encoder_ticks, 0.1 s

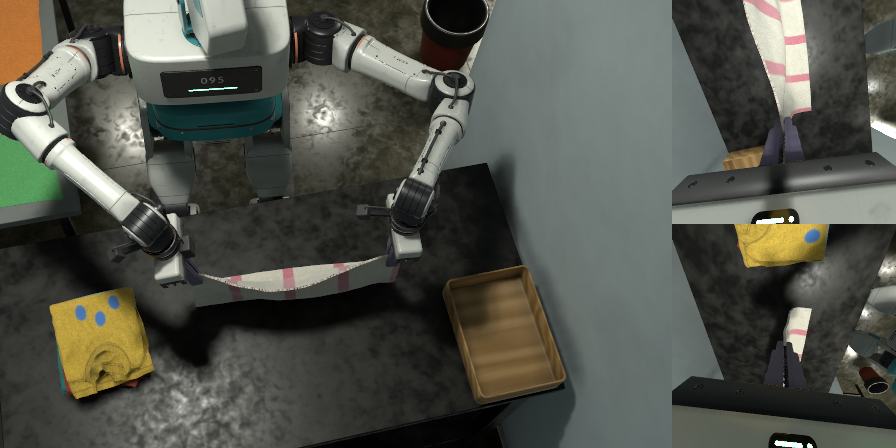R joints 127 21 -126 83 -42 65 133, 515 -67 231, 3 27 -96, -100 0 -3, 3. L joints 103 53 -87 83 97 -102 -58, 514 335 232, 3 -3 -100, -100 0 -3, 4. Torso joints 283. Base. Camera 1182 7 1882, -41 12 -90, 13 99 7
3492,2291,615,2991,1571,2790,3556,3,3220,2651,1059,2995,3150,891,1383,4,283,0,0,2048

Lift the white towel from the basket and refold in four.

3457,2275,612,2946,1565,2785,3534,0,3198,2626,1054,2952,3132,915,1361,7,283,0,0,2048
